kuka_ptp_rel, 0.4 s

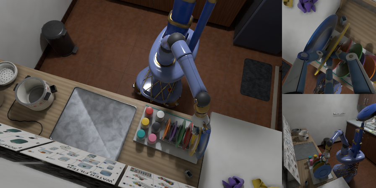R joints -17 26 29 75 -14 53 128, 554 371 203, 37 32 -87, 19 -95 -27, 7, tips 0 -14 143, 8 6 141, -8 6 141. Torso joints 383. Base. Camera 847 146 1282, -32 -14 -94, -42 91 1

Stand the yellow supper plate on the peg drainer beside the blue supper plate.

PTP_REL {A1 -0.19, A2 -1.31, A3 0.17, A4 -1.32, A5 0.64, A6 2.47, A7 -0.11}
GRIP(6.8)
